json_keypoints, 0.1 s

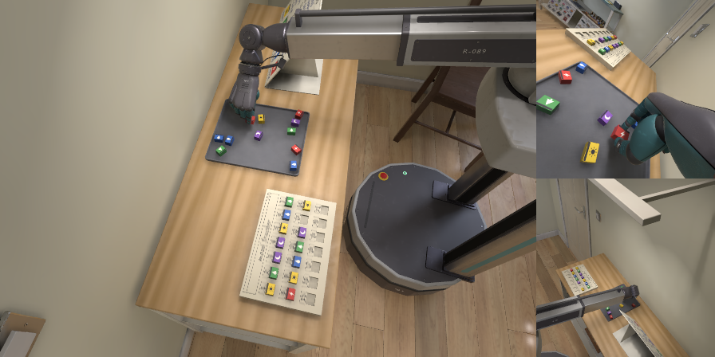R 747 160 57, 0 0 -100, -4 100 0, 0, tips 15 33 122, 16 63 122, 7 32 71, -8 28 66, -17 31 57. Base. Camera 496 779 855, 14 -47 -87, -95 -31 1
{"arm": {"points": [747.6, 160.8, 177.5, 747.9, 150.4, 57.5, 747.1, 170.3, 57.4], "thumb": [15.4, 33.1, 121.9], "index": [15.6, 62.7, 122.3], "middle": [6.9, 32.1, 71.4], "ring": [-7.8, 28.3, 65.5], "little": [-16.9, 30.7, 57.3]}, "base": [0.0, 0.0, 0.000]}

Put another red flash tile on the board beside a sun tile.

{"arm": {"points": [725.9, 182.7, 187.6, 724.6, 172.3, 67.6, 726.9, 192.2, 67.5], "thumb": [16.5, 47.2, 117.0], "index": [17.5, 50.2, 118.6], "middle": [6.8, 32.1, 70.8], "ring": [-7.9, 28.9, 63.2], "little": [-16.5, 30.9, 57.9]}}
